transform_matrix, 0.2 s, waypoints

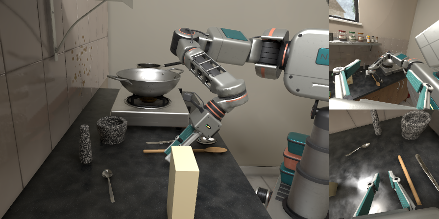R 577 -419 41, 37 -51 -78, -81 -59 0, 32. L 329 91 503, 9 -99 -7, -99 -8 -12, 144. Camera 1188 -79 429, -81 -49 -33, -54 84 6
right matrix: 0.455 -0.809 0.373 0.577 -0.630 -0.588 -0.508 -0.419 0.630 -0.004 -0.777 0.041; gripper: 0.032
left matrix: -0.109 -0.990 0.090 0.329 -0.078 -0.082 -0.994 0.091 0.991 -0.116 -0.069 0.503; gripper: 0.144

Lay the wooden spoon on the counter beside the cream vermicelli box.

right matrix: 0.460 -0.804 0.377 0.574 -0.626 -0.595 -0.505 -0.419 0.630 -0.004 -0.777 0.052
left matrix: -0.109 -0.990 0.090 0.329 -0.078 -0.082 -0.994 0.090 0.991 -0.116 -0.069 0.503
